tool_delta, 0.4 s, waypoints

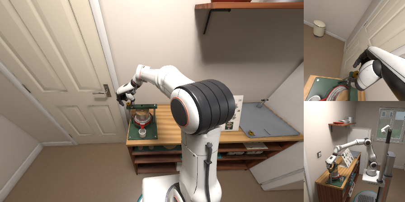R -180 520 556, 0 100 1, -95 0 31, 27, tips 21 33 176, 21 101 177, 9 61 103, -14 57 92, -31 57 82. Base. Camera 774, 0 65 76, 100 0 0

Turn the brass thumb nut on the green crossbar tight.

R472478500499502500499t499500500i500499500m500501502r500500502l501499502 B500501500
